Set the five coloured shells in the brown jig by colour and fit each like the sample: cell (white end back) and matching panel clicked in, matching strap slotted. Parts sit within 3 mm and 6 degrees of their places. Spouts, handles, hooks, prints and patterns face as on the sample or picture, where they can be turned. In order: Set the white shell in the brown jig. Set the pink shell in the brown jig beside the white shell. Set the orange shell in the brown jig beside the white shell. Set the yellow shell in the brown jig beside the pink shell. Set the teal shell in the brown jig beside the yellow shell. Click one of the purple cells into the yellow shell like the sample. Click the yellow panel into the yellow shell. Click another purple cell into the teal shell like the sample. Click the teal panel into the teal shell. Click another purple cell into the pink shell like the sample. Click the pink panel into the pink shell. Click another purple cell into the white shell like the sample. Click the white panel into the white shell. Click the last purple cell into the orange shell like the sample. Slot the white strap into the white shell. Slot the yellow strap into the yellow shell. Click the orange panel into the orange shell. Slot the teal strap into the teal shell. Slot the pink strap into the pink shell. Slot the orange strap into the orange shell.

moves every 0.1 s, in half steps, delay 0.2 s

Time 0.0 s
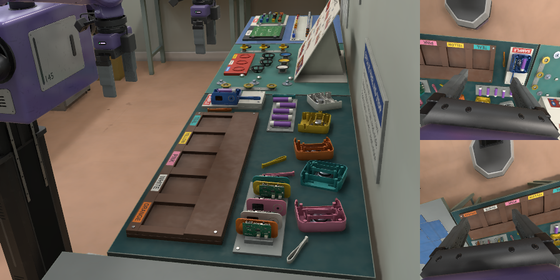C527 R443598502500600500531500595094e391528437 L492603593500600500531500595094e419506586

hold
B501500495
B502500482
B504500463
R500500497 L502500496 B506500446
R498500494 B508500434
B509499428
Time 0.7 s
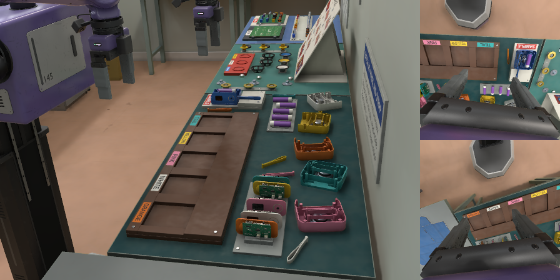C527 R440598495500600500539500592094e383528435 L496603583500600500539500592094e423506581

L500500497 B509499428
B508500435
B506500447
B504500462
B503500480
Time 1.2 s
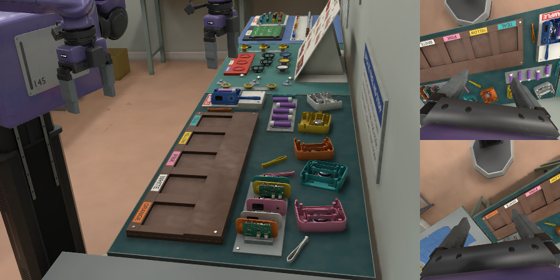C527 R429598478500600500559499581094e359528433 L504603550500600500559500581094e432506566

R503500503 L498500504 B507500501
L501500504 B519500520
B535501536
R511502498 L508504501 B550502549
B559503557
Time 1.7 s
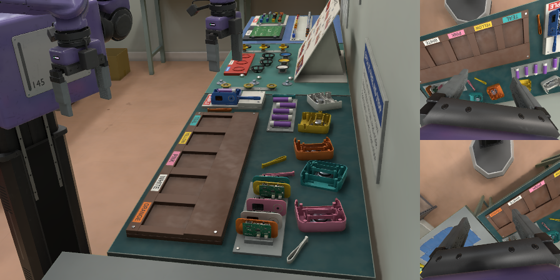C527 R434597475501600500558499581094e366528429 L508602548501600500558500581094e438506562

B563503561
B561503559
L497498505 B554503552
B542502541
B527501526
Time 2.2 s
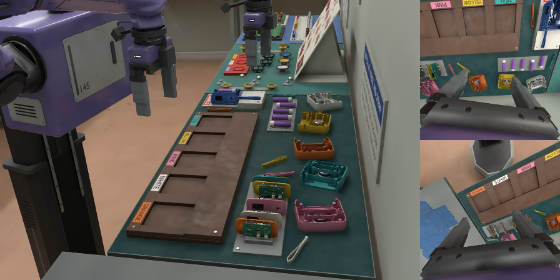C527 R474598473500600500541500591094e415528414 L531603559500600500541500591094e458506559

hold
R489498499 L492496499
hold
hold
L504502499
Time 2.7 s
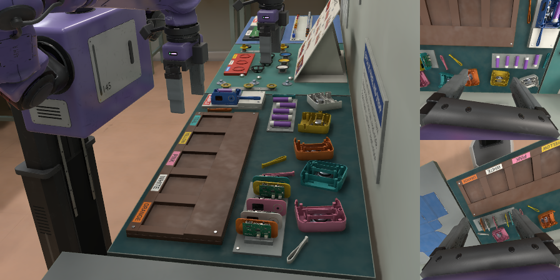C527 R481598473500600500537500593094e426528412 L535602562500600500537500593094e463506559

hold
hold
hold
R510498496500518500460 L514498519500510500460
R529502491500536500460 L537506539500524500460
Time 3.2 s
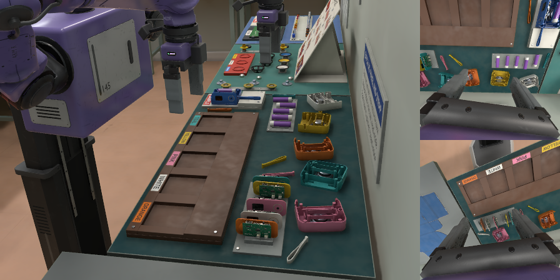C527 R482598473500600500537500593094e426528412 L536603562500600500537500593094e463506559

R555514481501564502460 L569534570500542500460
R573528477501584502478 L591566593500556500475
R583546473503600503500 L604594611500564500500
R589556471501608502500 L612606620500570500500
R590566469503610503500 L615612623502572499500
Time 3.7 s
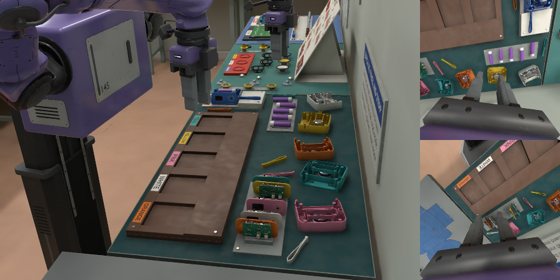C527 R491601470500600501571499571032e431529414 L548610574499600500560501580033e478509569

R592568468501612502500 L616612624500574497500
R592568468503612500500 L615612623500572497500
R592568468502612499500e557532520 L611606618500570497500
R592568468503612497500e555534521 L595592606500560497500
R592570468503612497500 L578574586502548496500
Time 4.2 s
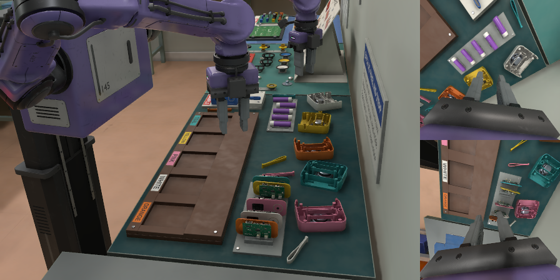C527 R509614464499600503600501503032e443535417 L570631597499600499590502543033e502528589

R590570467503612497500 L554552562502534496500
R590570467502612496500 L537534539500524497500
R592568465502612496500 L522518523502514499500
R593568467502612496500 L515514514502508499500
R593568467502612496500 L508522506502504499500
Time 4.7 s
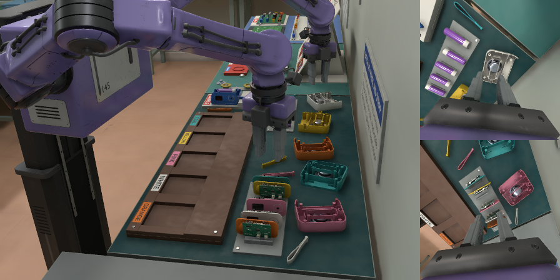C527 R527628457503600504575500434032e454543422 L581642610500600499598501519033e511544598

R590568467500610494500 L503534503
R579560471500596494500 L501542502
R565546478500578494500 L501540502
R547532483499556496500 L500528500
R531520489500538497500
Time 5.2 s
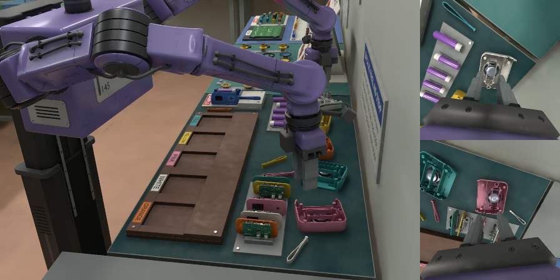C527 R544640452507600501515500401032e464555429 L583648611500600500598500518033e513548598

R518512493499522498500
R509510495499512498500
R506518498499506498500
R504528499
R502538499e508518506
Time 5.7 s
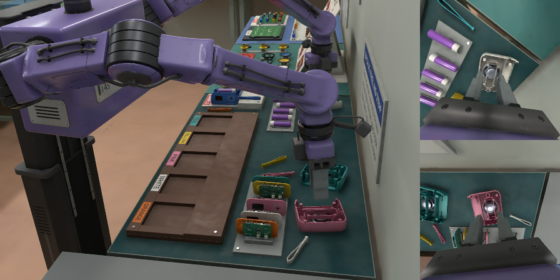C527 R548643450508600499497500400032e467559432 L582650611500600500598500518033e513549598

R500540500e508518506 L500500500
R500530500
hold
hold
hold
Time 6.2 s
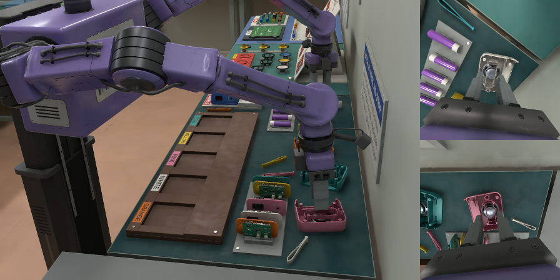C527 R548650450508600499496500400032e468562433 L582650611500600500598500518033e513549598

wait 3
L502506499
L504514499
L506524498
L504530499
L502530499
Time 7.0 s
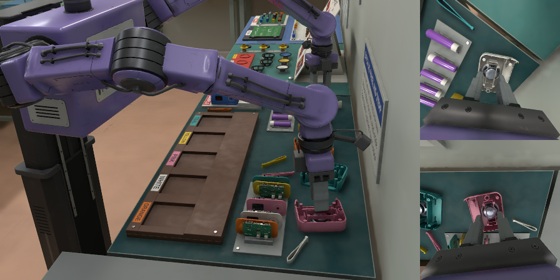C527 R548650450509600499496500400032e468562433 L583652611500600500598500518033e514551598

L499526498
L500518500
L500510500
hold
hold
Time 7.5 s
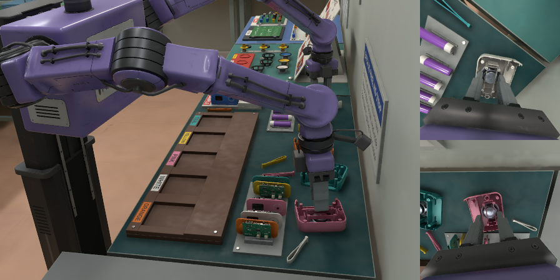C527 R548650450509600499496500400032e468562433 L583657611500600500598500518033e515554598

L500500500500500500467
hold
hold
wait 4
L499500498e494504521
Le489508539
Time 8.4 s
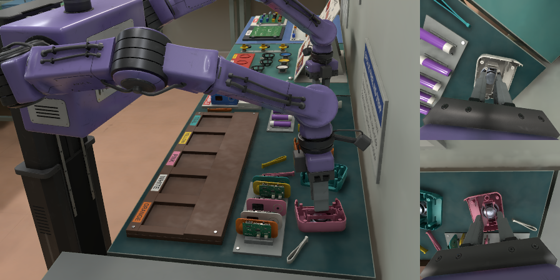C527 R548650450509600499496500400032e468562433 L583657611500600500598500518021e515554598

Le485514553
Le483518557
Le480522557
L501484502e480512550
L501458502
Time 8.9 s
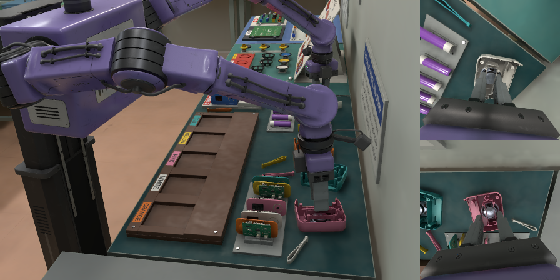C527 R548650450509600499496500400032e468562433 L583657610500600500598500518021e512557606

L493424492500504500500
L478396477500512500500
L453396448500524500500
L422422417500540500500
R497500500 L397456391498552501500
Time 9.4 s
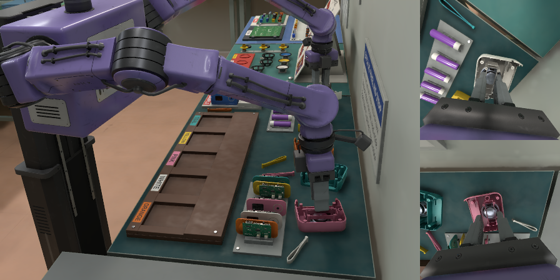C527 R548650450508600499496500400032e468562433 L581644608501600500599499513021e506549612

L381482375500560503500e450436512
L377494368500564503500e457446505
L375498365500564503500e465454496
L375500365498564501500e474458485
L372500365498564501500e482460479
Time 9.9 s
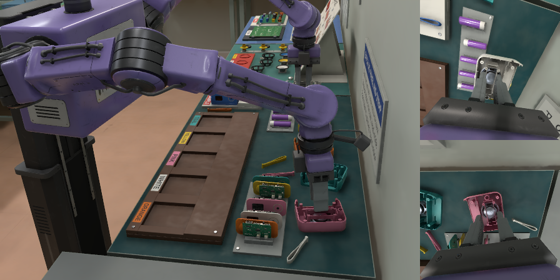C527 R548650450508600499496500400032e468562433 L560638585500600500597500475021e497536614

L373500366498564501500e489464469
L373500366498564501500e497468460
L373500366500564503500e506472449
L373502366500564503500e511474440
L372502368500566503500e516476427
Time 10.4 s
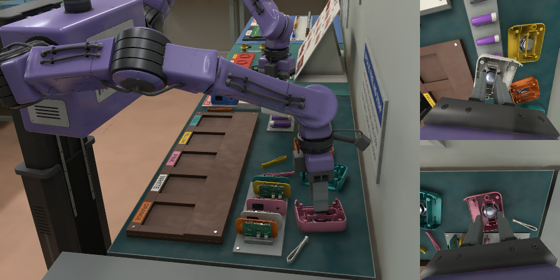C527 R548650450508600499496500400032e468562433 L536638559501600500578500437021e495529608

L372502368498564501500e519478418
L372502368498564501500e521482405
L373502366498564501500e520486395
L373502366498564501500e517492385
L373502366500564503500e513498378
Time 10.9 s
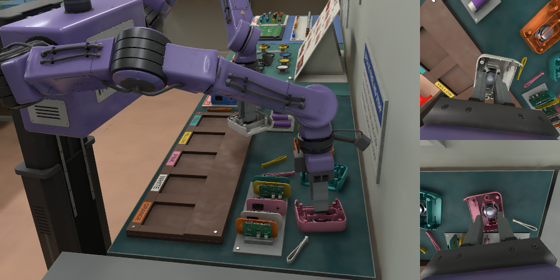C527 R548650450509600499496500400032e468562433 L513638534501600501545500410021e498524591

L370502366500564503500e508504372
L370502366500564503500
L374506371498562501500
L381512378497558503500
L401526398497550503500
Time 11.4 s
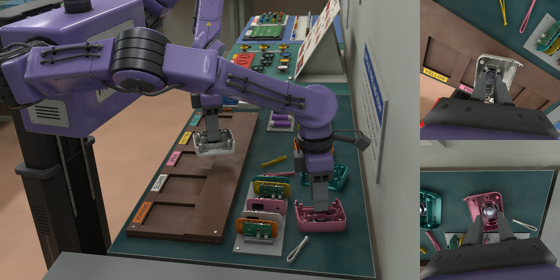C527 R548650450508600499496500400032e468562433 L489638508501600501503501400021e499524566

L426546427498536504500
L453558456500522503500
L476558478
L488546492
hold
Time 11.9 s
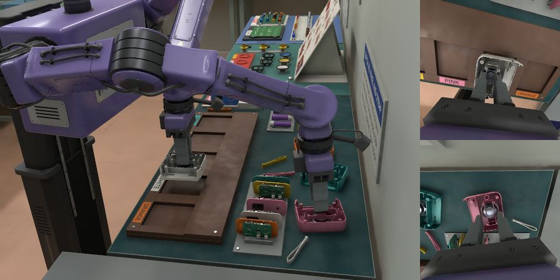C527 R548650450509600499496500400032e468562433 L475646493500600501479501402021e497530547

L497512500
hold
hold
hold
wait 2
R503506497 L502506499493502501500
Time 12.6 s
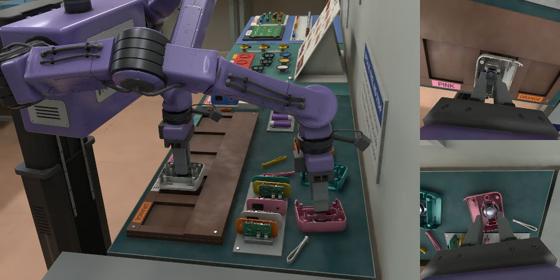C527 R548650450509600499496500400032e468562433 L475649493500600500479500402021e497532545

R506514498500502500500 L500510497486502502500
R506524498 L500516497e509504508
R504528499 L502516499491500502500e510510502
R502528499 L505512503e510508502
R499526498 L510508505e507504505
R499518498 L510506505506500498500e503506497
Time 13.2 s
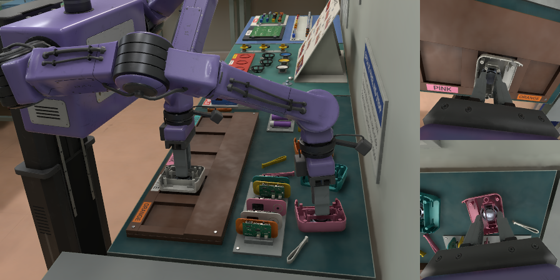C527 R549653450508600499495500400032e469565434 L475652493499600494478494403021e498533545

R498512501 L504508502511500498500e498510486
L500510500e494512478
R501502502500500500468 L499514498509500498500e493510477
L497512500
L497508500502500499512
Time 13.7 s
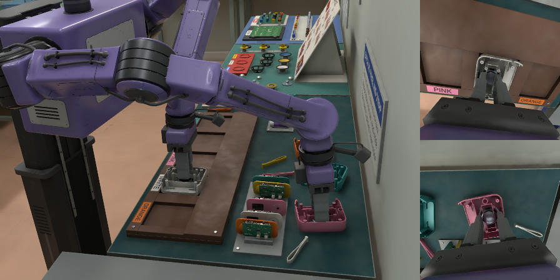C527 R549657449509600499495500400031e469567434 L476653493499600499478498402021e498535543

hold
hold
hold
L500470500
L508444503
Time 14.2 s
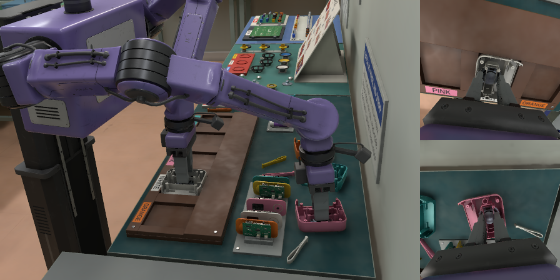C527 R549657450509600499495500400020e469567434 L475655493500600500479500402033e498535542

L548428519500498500500
R500494500 L595436536500496500500
R500472500 L638458555500492500500
R500442503500498500500 L661478564501490502500e554516620
R489410515500484500500 L671492569503490500500e550528613
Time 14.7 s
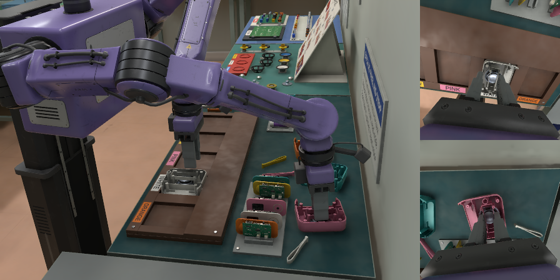C527 R549656449509600499495500400020e469566434 L486644497500600499480499402033e502531556

R474392531500466500500 L672500570503490500500e545538604
R448410556501436502500 L674500569502490499500e536540593
R429442577501412502500 L674502569502490499500
R415474595501394502500 L675500570500490497500
R412490600501388502500 L675502570502490499500
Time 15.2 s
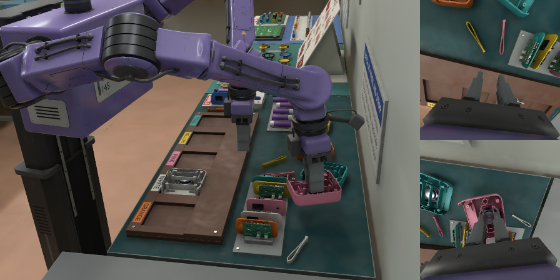C527 R543639456509600502522500402020e464554430 L520643510499600500487500401033e511537576

R409498603501386502500 L667504567500490497500
R406500603500384503500e489476499 L654508562502492499500
R408500601500384500500e494478505 L632516552500494497500
R408500601500382500500 L608526542502494499500
R408500601501384502500 L570536526
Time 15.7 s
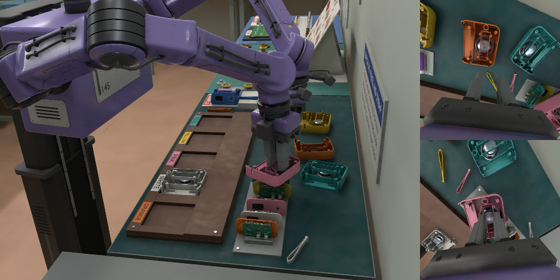C527 R526638476505600507583499444020e461548428 L551644522499600500493500400033e515546585

R407500600501384502500 L537538513
R407500600501384502500 L514530504
R407500600501384502500
R408500598501386502500 L500506500499500498500
R408500598498386501500e520492554
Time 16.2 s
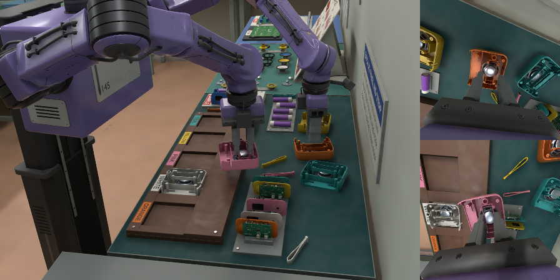C527 R508638495499600508598500519020e462546432 L560650526499600501495501400033e517552584

R410500597500386500500e520492557
R411500596500386500500e521494564
R413506592501392502500e522500565
R422514584501402502500
R437534565501422502500
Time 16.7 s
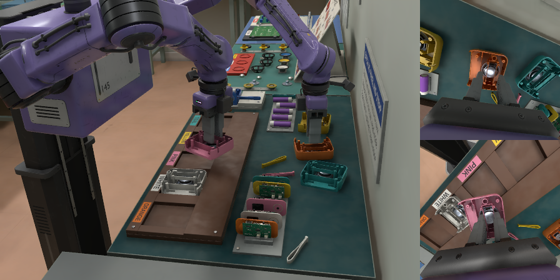C527 R490638514494600505557500582020e466545443 L560650526500600500495500400033e517552584

R456550547500444500500
R477558525500468500500
R489552512
R497536503
hold
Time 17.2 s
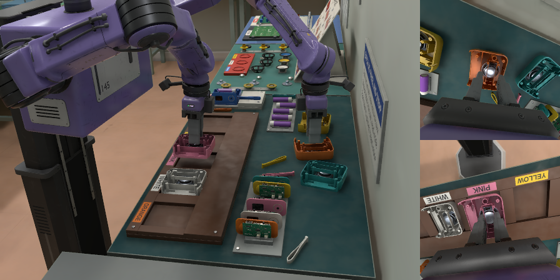C527 R482647524492600502522500598020e470549452 L560650526500600500495500400033e517552584

hold
hold
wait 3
R500502500494502502500 L503506497
R500506500489502502500 L505514496
R500512500489502502500 L505522496
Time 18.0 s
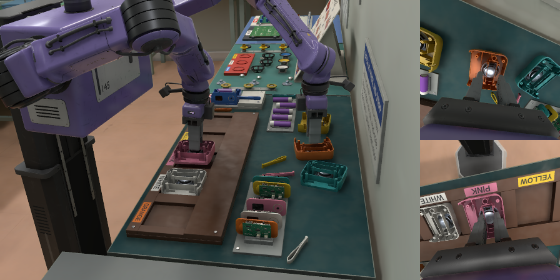C527 R481649524492600501522500598020e471551453 L560650526500600500495500400033e517552584

R500514500 L503528497e506520495
R505512503 L502528499e506520498
R510508505 L499524498
R510506505507500499500 L499516498
R504508502511500498500 L500510500
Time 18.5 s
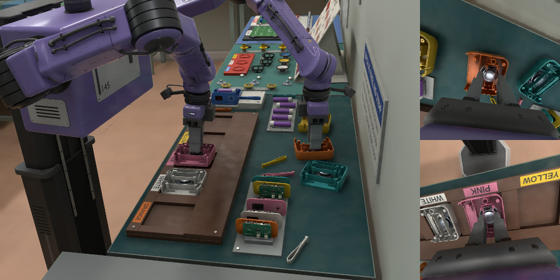C527 R482652524491600497522505597020e472552457 L561655525500600500495500400033e518556582

R499512498513500497500
R497514497 L500502500500500500468
R496512498
R497508500500500500512
hold
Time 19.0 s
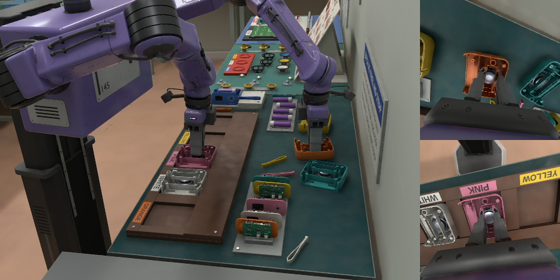C527 R482654524492600502522500597020e472553453 L561657525500600500495500400021e519556582

L500500500
hold
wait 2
R500470497
R500446497
R502444496 Le503520519
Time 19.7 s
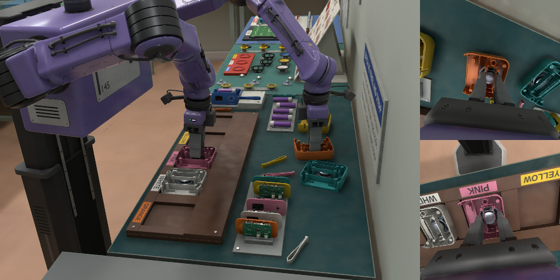C527 R482654524492600502522500598032e472553454 L561657525500600500495500400020e519556582

R500464497 L499500498e505540536
Le507558544
Le505566546
Re498494504 Le504570544
Le502574538
